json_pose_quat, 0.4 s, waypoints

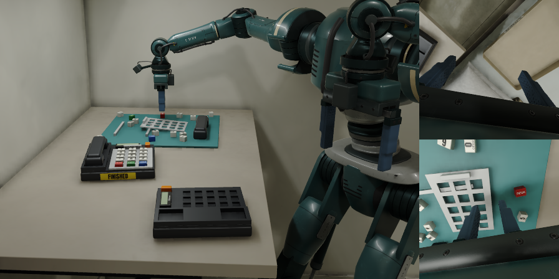R 245 -692 69, 0 1 -100, -47 -88 -1, 34. L 397 309 238, 0 0 -100, 0 100 0, 110. Base. Camera 980 802 497, -50 -80 -32, -85 53 1
{"right": {"position": [0.245, -0.692, 0.069], "rotation": [0.005, -0.970, 0.244, 0.002], "gripper": 0.034}, "left": {"position": [0.397, 0.309, 0.238], "rotation": [0.000, 0.000, 1.000, 0.000], "gripper": 0.110}, "base": [0.000, 0.000, 0.000]}

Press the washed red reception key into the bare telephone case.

{"right": {"position": [0.217, -0.750, 0.049], "rotation": [0.001, -0.969, 0.247, 0.004]}}
